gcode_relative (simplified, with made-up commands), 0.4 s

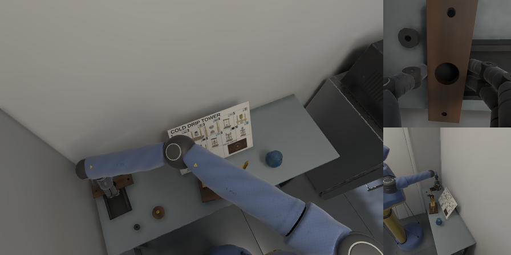R 844 270 35, 0 0 -100, -98 22 0, 62, tips 0 -43 177, 15 41 178, -15 41 178. Base. Camera 322 87 1342, 39 -25 -89, -56 -83 -1

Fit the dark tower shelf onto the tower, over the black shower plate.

G91 G1 X-0.4 Y0.4 Z17.6 A0.0 B0.0 C0.0 S43.5
M100 (thumb) 0.0 25.7 -7.0
M100 (index) 0.0 -19.6 -3.9
M100 (middle) 0.0 -18.7 -3.9
